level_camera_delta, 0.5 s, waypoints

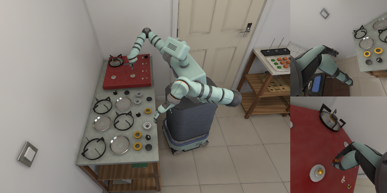R -221 995 1299, 1 100 -1, -23 1 97, 3, tips 13 28 104, 13 49 105, 5 38 53. L 27 733 525, 0 100 0, 86 0 50, 81, tips 13 10 103, 18 -89 104, 3 -90 105. Base. Camera 1118, -7 73 68, 100 9 0

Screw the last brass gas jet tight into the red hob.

R492498649501468500497t501511497i502490496m500500500 L500500500500500500500 B500500500
